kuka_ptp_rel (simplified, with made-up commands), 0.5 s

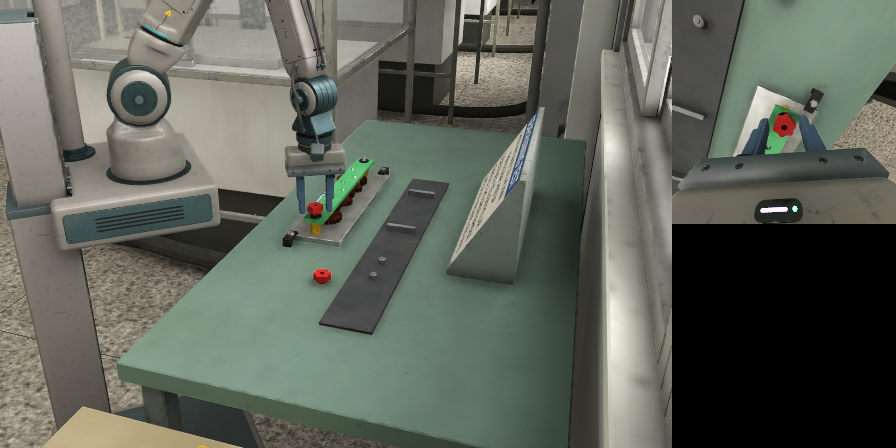R joints 8 28 -24 137 34 20 40, 354 -164 72, 0 0 -100, -98 21 0, 43. Torso joints 594. Base. Camera -75 -1343 632, 34 84 -43, 93 -37 0

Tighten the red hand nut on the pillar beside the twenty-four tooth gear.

PTP_REL {A1 12.12, A2 -1.55, A3 13.59, A4 -0.10, A5 -18.90, A6 -2.16, A7 -39.30}
